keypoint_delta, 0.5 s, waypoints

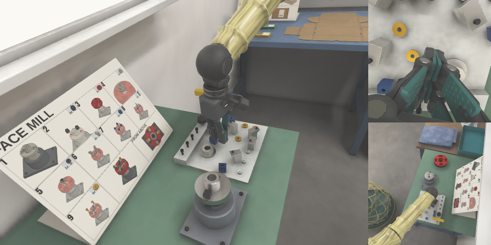R 39 471 531, 0 100 0, -68 0 -73, 0. Base. Camera 522, -8 61 79, 99 14 0

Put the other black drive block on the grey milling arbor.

R517470528494500531459496486 B500500500
